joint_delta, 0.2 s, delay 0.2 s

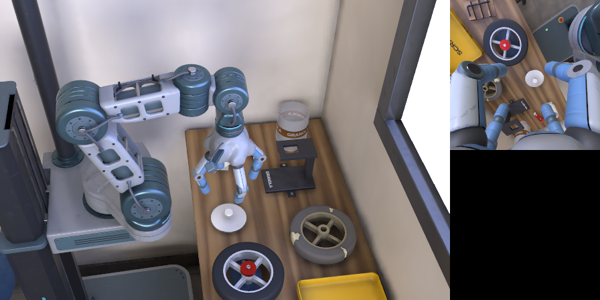R joints 58 -59 -29 123 6 86 -107, 341 -146 1107, 0 -1 -100, -21 98 -1, 91, tips 0 -53 158, 57 0 158, 0 57 158, -57 0 158. Torso joints 594. Base. Camera 188 -998 2074, 12 70 -71, 99 -17 0

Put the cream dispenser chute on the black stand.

R364454478607439413689482t500507499i487500499m500487499r513500499 B500500500
